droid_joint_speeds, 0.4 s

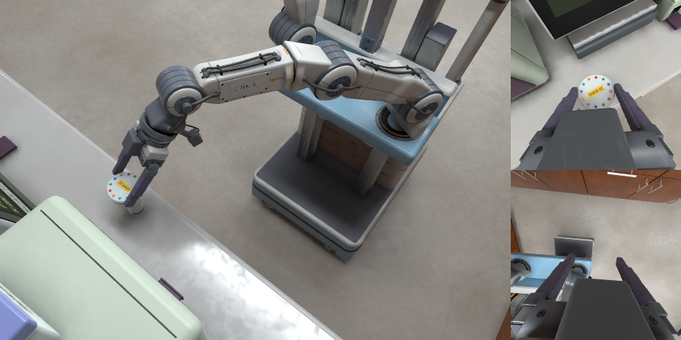R joints 20 -2 68 0 114 -20, 540 -281 305, 0 0 -100, 0 -100 0, 80. L joints -29 52 35 -3 57 5, 912 -147 103, 55 -24 -80, -41 -91 0, 71. Torso joints 582. Camera 1063 287 767, -43 -32 -84, -62 78 2

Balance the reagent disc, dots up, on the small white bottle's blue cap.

[0.00, 0.00, 0.00, 0.00, 0.00, 0.00, 0.00, 0.01, -0.05, 0.16, 0.00, -0.11, 0.00, 0.15, 0.000]
